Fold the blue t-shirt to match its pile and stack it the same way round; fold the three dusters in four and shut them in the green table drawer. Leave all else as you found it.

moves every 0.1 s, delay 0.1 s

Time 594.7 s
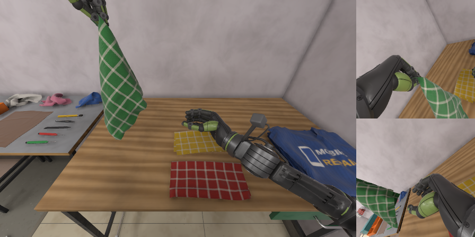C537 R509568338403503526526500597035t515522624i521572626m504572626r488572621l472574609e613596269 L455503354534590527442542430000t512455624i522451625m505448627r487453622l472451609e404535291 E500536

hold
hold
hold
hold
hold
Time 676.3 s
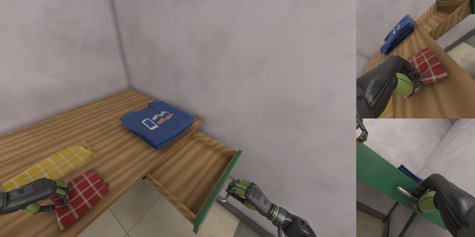C536 R557648318435553555459415534003t515539624i521557626m504558625r487558622l472552609e600622216 L405624299511599513437517424021t515470624i521435626m504435625r487433623l471432611e373551207 E500536

L499497497t500501500i500499500l501496499
L499498497t500499500i500501500
L499498498
L500498499
L501497499
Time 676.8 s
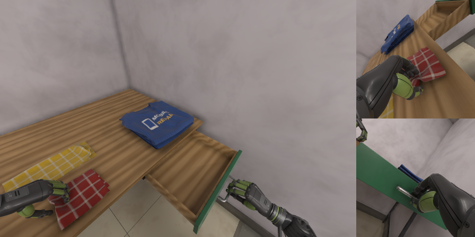C536 R557648318435553555459415534003t515539624i521557626m504558625r487558622l472552609e600622216 L404623297511599513437517424032t515477624i521429625m504430625r487429622l473427609e373551206 E500536

L501496499
L501494500
L501490500
L501486499
L501480499
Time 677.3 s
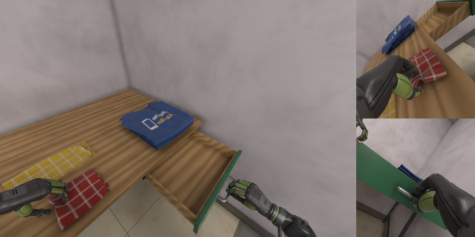C536 R557648318435553555459415534003t515539624i521557626m504558625r487558622l472552609e600622216 L404621297511599513437517424032t515477624i521429625m504430625r487429622l473427609e373550205 E500536

L501476500
L501475500
L501477500
L502485500
L502494500
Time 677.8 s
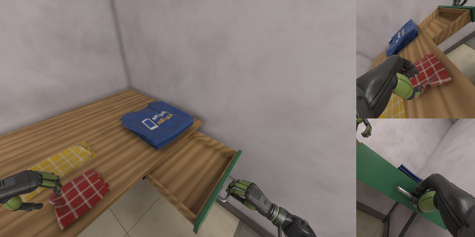C536 R557648318435553555459415534003t515539624i521557626m504558625r487558622l472552609e600622216 L404609297511599513437517424032t515477624i521429625m504430625r487429622l473427609e375548201 E500536

hold
hold
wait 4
R501500500500500500500
L501499500
hold
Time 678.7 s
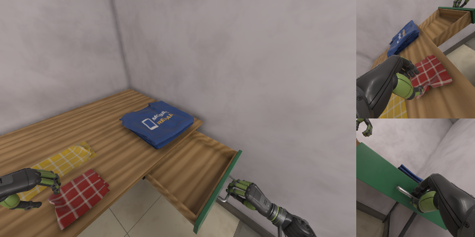C536 R556648319435553555459415534003t515539624i521556626m504558625r487558622l472552609e600623216 L404608297511599513437517424032t515477624i521429625m504430625r487429622l473427609e375548201 E500536

Rr501494498
R501500500500500500500 L501499501
hold
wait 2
R501500501500500500500
hold
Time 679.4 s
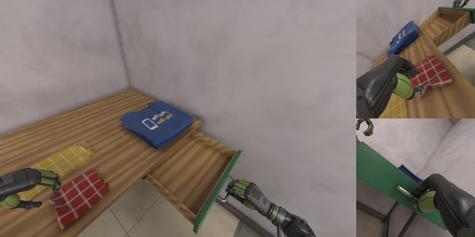C536 R556648319436553555458415533003t515540624i521556626m504558625r487558622l472552609e600623217 L404608298511599513437517424032t515477624i521429625m504430625r487429622l473427609e375548202 E500536

hold
hold
Rt503531484i499480491m500491496r501495498
R501499500t501512496i500492498m500497499r500498499
Rt500499500i501501500m500501500r500501500l500501500
Rt500497500i501504500m500504500r500503500l500503500
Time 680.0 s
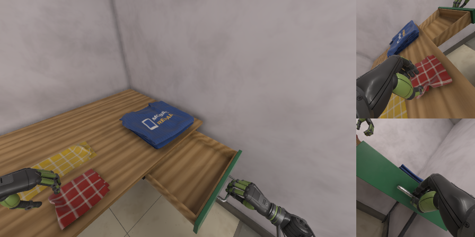C536 R556648319436553555458415533002t515540624i519556626m504557625r487558622l472552609e600623217 L404608298511599513437517424032t515477624i521429625m504430625r487429622l473427609e375548202 E500536

Rt500495500i500505500m500505500r500505500l500505500
Rt500485500i500514499m500514500r501510499l500513500
Ri500511499m500509500r501510500l500513500
Rt500491500i500507499r501506500l500509500
Rt500498500i500501500r500502500l500507500
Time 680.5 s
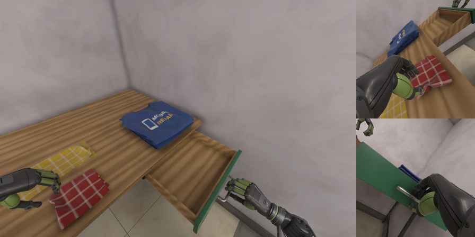C536 R556648319436553555458415533028t515526624i521569625m504569625r487568622l472564609e600623217 L404608298511599513437517424032t515477624i521429625m504430625r487429622l473427609e375548202 E500536

Rl500505500
hold
hold
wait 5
R502499499499500501500
R505497496
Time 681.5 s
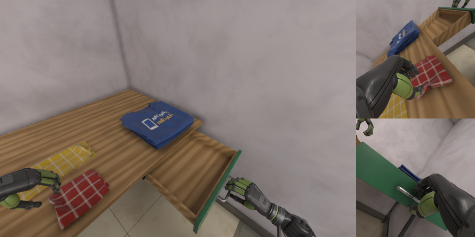C536 R556648319436553555458415533031t515524624i521570625m504570625r487570622l472572609e600623217 L404608298511599513437517424032t515477624i521429625m504430625r487429622l473427609e375548202 E500536

R506496495499500501500
R506495495
R508493494
R511491492500499500500
R512490491
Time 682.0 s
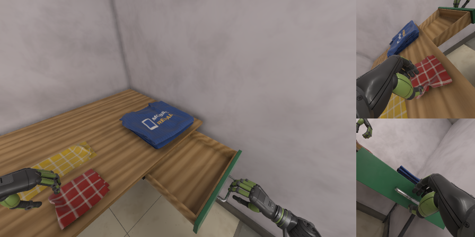C536 R559646316435553555460415534031t515524624i521570625m504570625r487570622l472572609e602621214 L404608298511599513437517424032t515477624i521429625m504430625r487429622l473427609e375548202 E500536

R511491491
R508494495
hold
hold
R500500501
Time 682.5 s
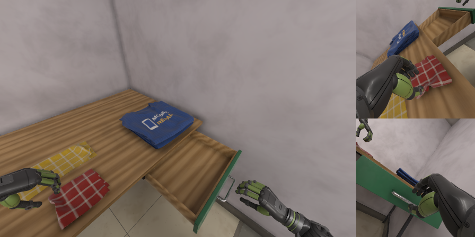C536 R564642312435553554459415534031t515524624i521570625m504570625r487570622l472572609e604617211 L404608298511599513437517424032t515477624i521429625m504430625r487429622l473427609e375548202 E500536

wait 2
R501492504498502498500t500492500i500508500m500508500r500508500l500508500 L499500502500501500500t500507500i500493500m500493500r500493500l500493500
R503483508495503496500 L497500503500502500500
R503474513492504493500 L494500505500504500500i500495500
R502468516490506491500 L493499506499505499500
R499466516490507490500 L493499506499506499500
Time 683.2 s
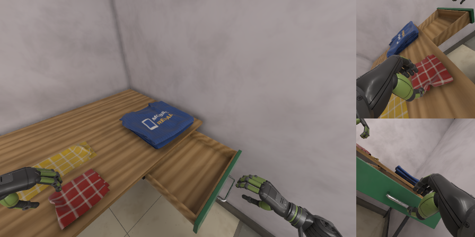C536 R565636315440560553456420541045t515517624i521577625m504577625r487577622l472579609e611612211 L403608299512598513435517426045t515483624i521423625m504423625r487423622l473421609e374549204 E500536

R496467515490506490500 L493500506499506499500
R494471514489506490500 L493501505499506499500
R492474513489507490500 L494500505499506499500
R489477512490508492500 L494499506499505500500
R487480511491508494500 L494500506499505500500
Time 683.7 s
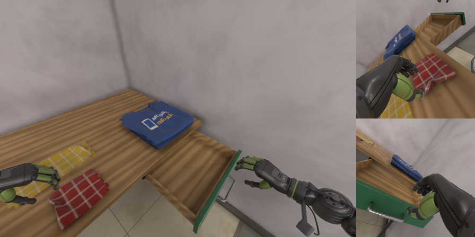C536 R564620323459580545448440561047t515516624i521578625m504578625r487578622l472580609e633577226 L399608301515598510427518434046t515484624i521423625m504423625r487422622l473420609e372552209 E500536

R486484510491510495500 L494500505499506500500
R486485509492513497500e486428552 L494500504498506500500
R481486507492513498500e475436553 L494500504498506500500
R478486507492513498500e469444550 L495501504499506500500
R475487506491514498500e461450549 L495501504499506500500
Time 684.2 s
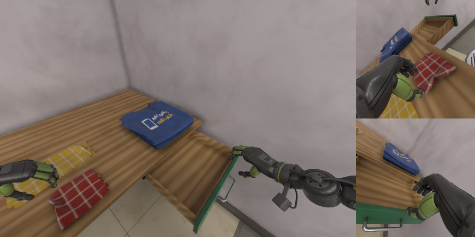C536 R557611327474589537458455579047t515516624i521578625m504578625r487578622l472580609e631537254 L396608303516599506420516442046t515484624i521423625m504423625r487422622l473420609e370553215 E500536

R473488505492514499500e456456545 L495501504498506500500
R470490504492513499500e455466540 L496500504498506500500
R468491503492513498500e457477536 L496500504499506500500
R466493502492514498500e458485535 L496500503499506500500
R464494501492513499500e460494533 L496501502498506500500
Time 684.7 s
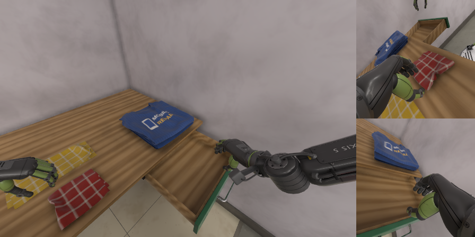C536 R542605330484595528479469593047t515516624i521578625m504578625r487578622l472580609e609516277 L393609305517599501414515451046t515484624i521423625m504423625r487422622l473420609e369555221 E500536

R468497499493511499500e474507528 L498501502498505501500
R477498499495508500500e489519522 L499500502499504501500
R489499499497504500500e498517513
hold
R501499499
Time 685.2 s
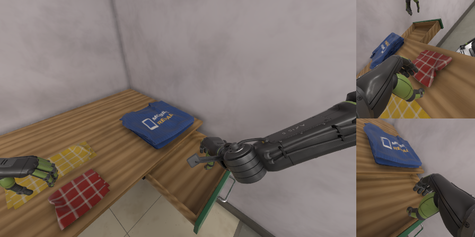C537 R527604329490598520496480598047t515516624i521578625m504578625r487578622l472580609e597520290 L392610306516599498410514458046t515484624i521423625m504423625r487422622l473420609e369556226 E500536

R500499499
hold
hold
L501499500
hold
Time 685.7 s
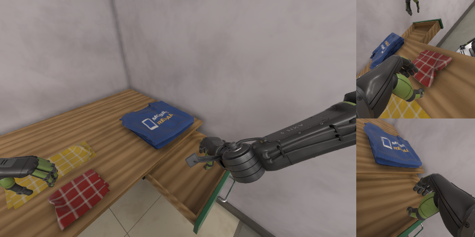C536 R527604329490598520496480598047t515516624i521578625m504578625r487578622l472580609e597520290 L392610306516599498410514458046t515484624i521423625m504423625r487422622l473420609e369556226 E500536

L503499501 B499501500
L504499502 B498503500
L504499502 B498504501
L504499502 B498504501
L506499503 B497504501
L508498504500501500500 B497505501
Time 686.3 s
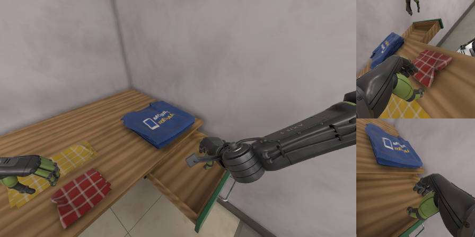C536 R527604329490598520495480598047t515516624i521578625m504578625r487578622l472580609e597520290 L393610307516599498410514458046t515484624i521423625m504423625r487422622l473420609e369556227 E500536

L508498504 B497506502
L508499505 B496507502
L509499506 B495508502
L510499506 B495508502
L511499506 B495508502
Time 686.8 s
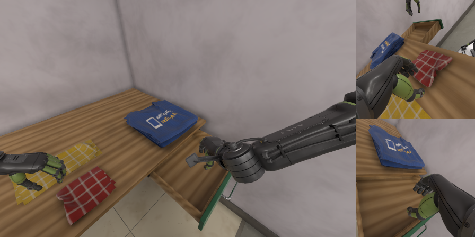C537 R527604329490598520495480598047t515516624i521578625m504578625r487578622l472580609e597520290 L397610310516599498410514458046t515484624i521423625m504423625r487422622l473420609e368556229 E500536

L511499507500501500500 B495509502
L512498508 B494510503
L512499508 B493511503
L513499508 B493511503
L514498508 B493512503
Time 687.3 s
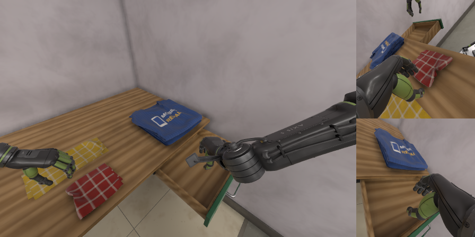C537 R527604329490598520496480598047t515516624i521578625m504578625r487578622l472580609e597520290 L403610314516599497410514459046t515484624i521423625m504423625r487422622l473420609e368557234 E500536

L515498509501501500500 B493512503
L515499509 B493513503
L516499509500501500500 B492513503
L516499510 B492513503
L516499510 B492514503
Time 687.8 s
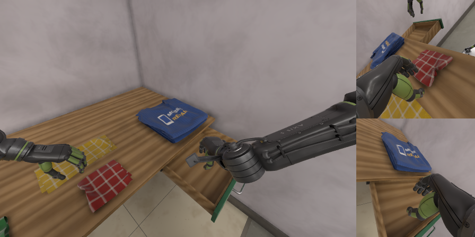C537 R527604329490598520496480598047t515516624i521578625m504578625r487578622l472580609e597520290 L410610319516599497409514460046t515484624i521423625m504423625r487422622l473420609e369558239 E500536

L517499510500501500500 B492514504
L517499510 B491514504
L517498510 B491514504
L518498510501501500500 B491515504
L518499511 B491515504
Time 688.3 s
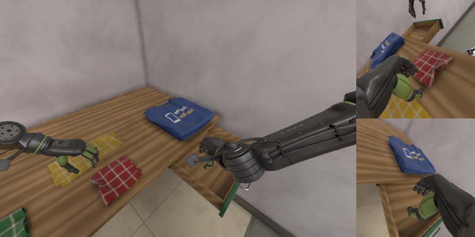C537 R527604329490598520496480598047t515516624i521578625m504578625r487578622l472580609e597520290 L419610325517599497409514461046t515484624i521423625m504423625r487422622l473420609e370560247 E500536

L517499511 B491515504
L517499511 B491515503
L519498511500501501500 B491515503
L519498510 B491515504
L518498510e505499515 B491515504
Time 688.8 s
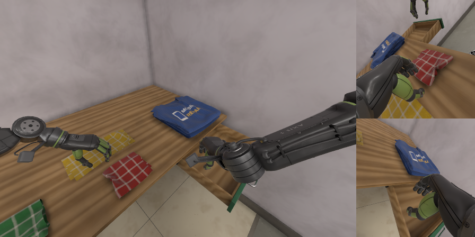C537 R527604329490598520496480598047t515516624i521578625m504578625r487578622l472580609e597520290 L428610331516599497408514463046t515484624i521423625m504423625r487422622l473420609e372562256 E500536

L517499510501501500500e505498514 B491515504
L518499510 B491515504
L518499509 B491515504
L517498509500500500500 B492515503
L517498509500501500500 B492514503
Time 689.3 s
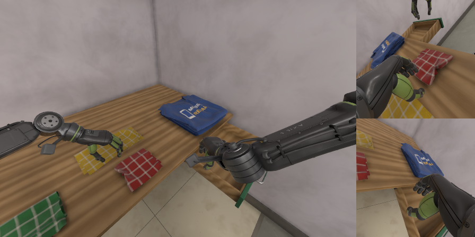C537 R527604329490598520496480598047t515516624i521578625m504578625r487578622l472580609e597520290 L438610336516599497408514464046t515484624i521423625m504423625r487422622l473420609e375562264 E500536

L517499510 B492513504
L517499509 B492513504
L516498508 B492513503
L516499508500501500500 B492513503
L515499508 B492513503
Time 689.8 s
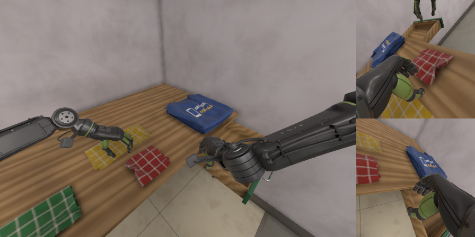C537 R527604329490598520496480598047t515516624i521578625m504578625r487578622l472580609e597520290 L446610342516599496407513465046t515484624i521423625m504423625r487422622l473420609e379563271 E500536

L514499507 B493512503
L514499507 B493511503
L514499507501501500500 B494510503
L513498506 B494510503
L512498506e507496510 B494510502
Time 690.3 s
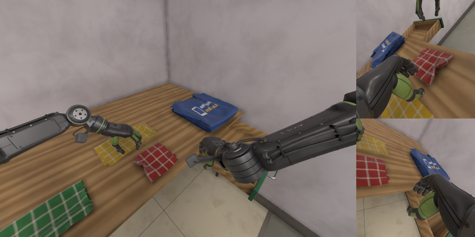C537 R527604329490598520496480598047t515516624i521578625m504578625r487578622l472580609e597520290 L454610346516599496407514466046t515484624i521423625m504423625r487422622l473420609e383564278 E500536

L511499505 B494509502
L510499504 B495508502
L509499505500500500500 B496508502
L509498505500501500500 B496507502
L508499504 B496506502
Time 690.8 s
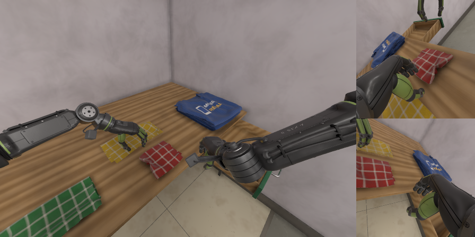C537 R527603329490598520496480598047t515516624i521578625m504578625r487578622l472580609e597520290 L459610349516599496407514467046t515484624i521423625m504423625r487422622l473420609e387563283 E500536

L507499502 B497505501
L507498501 B497505501
L506499502 B498504501
L504499502 B498504501
L503499501
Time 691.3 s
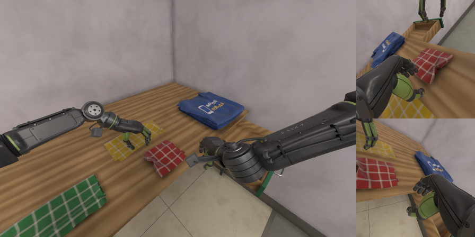C537 R527604329490598520496480598047t515516624i521578625m504578625r487578622l472580609e597520290 L462610351516599496406514467046t515484624i521423625m504423625r487422622l473420609e389563285 E500536

B499502500
L502498499
hold
L501499499
hold
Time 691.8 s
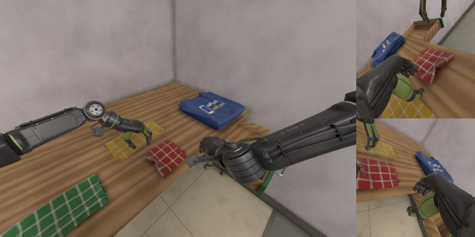C537 R527604329490598520496480598047t515516624i521578625m504578625r487578622l472580609e597520289 L463610352516599496406514467046t515484624i521423625m504423625r487422622l473420609e390563286 E500536

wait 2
R501499499
R504498501
R510496503501501498500
R517494506502503497500
R523492508503504496500e508492488
R530490510503504495500e511489483
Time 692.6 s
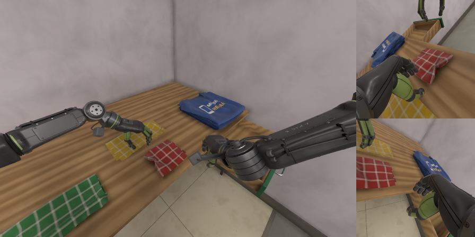C537 R531602331493597521497479598047t515516624i521578625m504578625r487578622l472580609e599519287 L463610352516599496406514467046t515484624i521423625m504423625r487422622l473420609e390563286 E500536

R536487510504505494500e515489479
R542485510504506494500e518490475
R547484509504507494500e520491471
R550483507503507494500e521493468
R552483504503508494500e522495465
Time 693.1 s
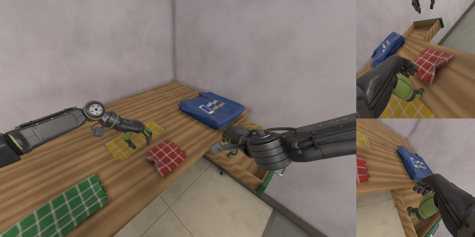C537 R551596337505596527504472596047t515516624i521578625m504578625r487578622l472580609e607514275 L463610352516599496406514467046t515484624i521423625m504423625r487422622l473420609e390563286 E500536

R553484500503508495500e522499463
R553487497502508497500e523503461
R551489494501508498500e523508461
R547493491500507499500e522513462
R541497489500505500500e521518464
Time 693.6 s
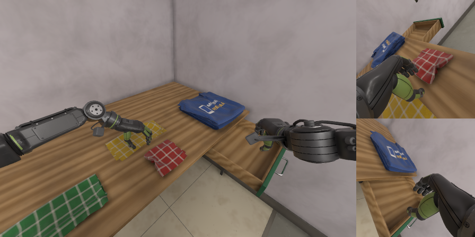C537 R580589337515594529515468594047t515516624i521578625m504578625r487578622l472580609e620515254 L463609352516599496406514467046t515484624i521423625m504423625r487422622l473420609e389563286 E500536

R534501488500504502500e520523466
R526506488499502503500e519528470
R518510490499500504500e517532475
R509513492499497505500e515534479
R501515494499495506500e512536485
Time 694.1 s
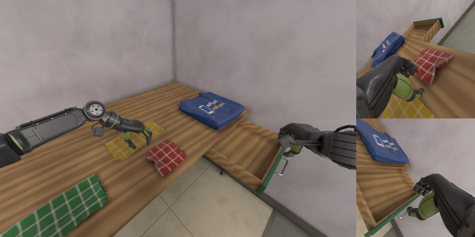C537 R596591331512595528521470593047t515516624i521578625m504578625r487578622l472580609e631529237 L463610352516599496406514467046t515484624i521423625m504423625r487422622l473420609e389563286 E500536

R492515497500493506500e510538491
R485514500500491505500e508537497
R479513502500490504500e506535503
R474511504501489504500e504534508
R470509505502488504500e503530510
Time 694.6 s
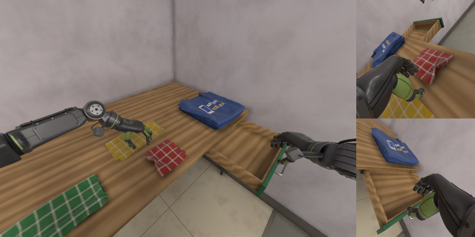C537 R590600331498596528510473596047t515516624i521578625m504578625r487578622l472580609e636548233 L463609352516599496406514467046t515484624i521423625m504423625r487422622l473420609e389563286 E500536

R469507505502487503500e500527513
R469505504502488502500e499523514 Le499500500
R470502504502488501500e499519515
R471500504503489501500e497515516
R474500503502490501500e497512515
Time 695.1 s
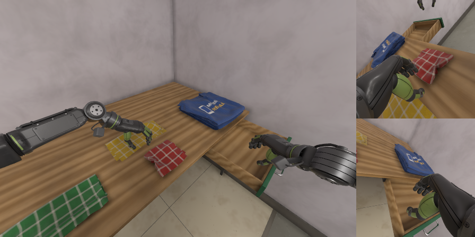C537 R573604333487595529489470595047t515516624i521578625m504578625r487578622l472580609e636562240 L463610352516599496406514467046t515484624i521423625m504423625r487422622l473420609e389563286 E500536

R477499501502491500500e497509513
R482499501502493500500e498506510
R487499500502495500500e498505507
R491499500501497500500e499503505
hold
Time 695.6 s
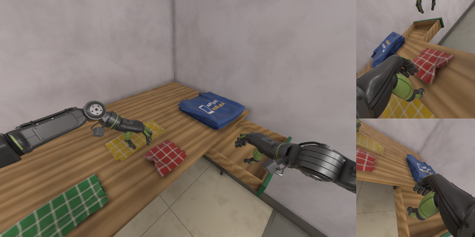C537 R562604335482594530476466591047t515516624i521578625m504578625r487578622l472580609e634567246 L463610352516599496406514467046t515484624i521423625m504423625r487422622l473420609e389563286 E500536

hold
hold
R500498499
hold
R494499498
R485499495499503500500
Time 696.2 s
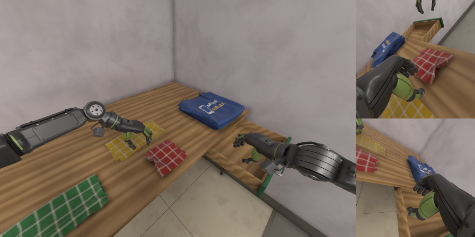C537 R561604335482594530475466591047t515516624i521578625m504578625r487578622l472580609e634567247 L463610352516599496406514467046t515484624i521423625m504423625r487422622l473420609e389563286 E500536

R472500492498506500500
R461500491497508499500
R455500490497510499500 L500499499
R454500490497511500500e461534557
R455500492497511500500e453528557 L501499499
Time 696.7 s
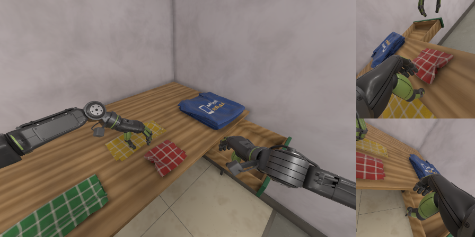C537 R543605331486595528487470595047t515516624i521578625m504578625r487578622l472580609e626580264 L463610352516599496406514467046t515484624i521423625m504423625r487422622l473420609e389563286 E500536

R455501493497510499500e445524555
R456502494496510499500e440521549 L501499498
R456503494496511499500e437516543 L501499498
R457503496497511500500e438511534
R459503497497509500500e445500529 L502499498
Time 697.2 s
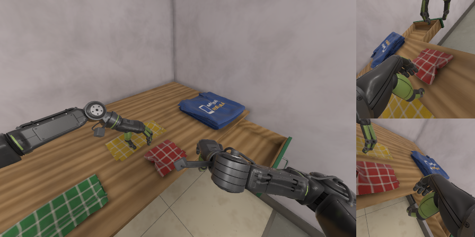C537 R519606327492597524506476597047t515516624i521578625m504578625r487578622l472580609e597593291 L464610351516599496406514467046t515484624i521423625m504423625r487422622l473420609e390563286 E500536

R460505498496509500500e456474532 L502501498
R461509499496509500500e459462530 L503503498
R461513501497509501500e460466523 L503507498
R460519501496508502500e457476515 L503512497
R463520502497508501500e459483510 L503513497
